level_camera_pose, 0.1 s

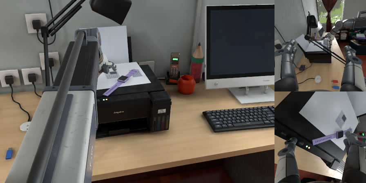R -122 483 893, 5 84 54, 47 -49 73, 126, tips 0 -74 146, 12 74 147, -12 74 147. L -502 283 799, 93 7 35, 34 17 -93, 126, tips 0 75 145, 12 -74 147, -12 -74 147. Camera 696, 1 50 86, 100 -1 0
R469621473505584554547451573126t500500500i500500500m500500500 L374571450593507535534517407126t500500500i500500500m500500500

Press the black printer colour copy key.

R470619473506584554547450573126t500499500
